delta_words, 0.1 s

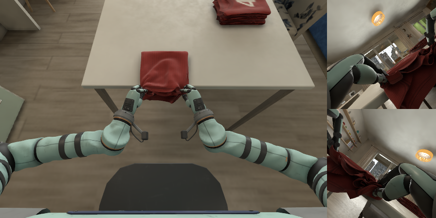R 75 481 291, -34 60 72, -10 -79 61, 0, tips 13 29 105, 18 42 106, 3 42 106. L -72 470 282, 31 63 71, -7 76 -64, 0, tips 13 -41 104, 19 -43 106, 4 -37 103. Base. Head 0 54. Camera 498, 0 91 41, 100 0 0

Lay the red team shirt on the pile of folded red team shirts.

R right 2 up 1 near 1 close 1t507544472i496470481m501484489 Lt507460472i494530480m501511493 B500500500
